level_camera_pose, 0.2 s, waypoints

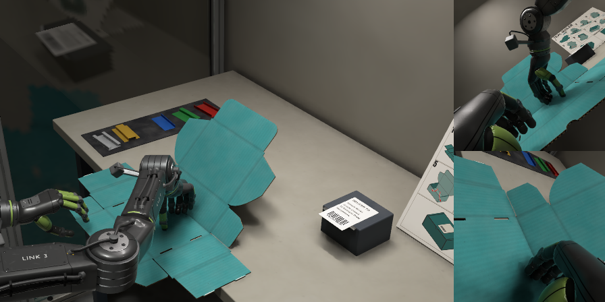R -130 942 1300, 0 100 0, 24 0 97, 51, tips 15 13 124, 21 79 125, 4 79 125, -12 81 122, -28 83 109. L -340 928 1247, 62 74 27, -68 67 -30, 34, tips 15 -22 124, 21 -71 125, 4 -71 125, -12 -71 122, -27 -73 109. Base. Camera 960, 0 50 86, 100 -1 0
R467736575500600500524500597051t500500500i500500500m500500500r500500500l500500500 L415732562562574527432567470034t500500500i500500500m500500500r500500500l500500500 B500500500

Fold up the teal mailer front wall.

R467739574499600499524501597052i500501500m500502501 L420736566565571528435571472034m501500500
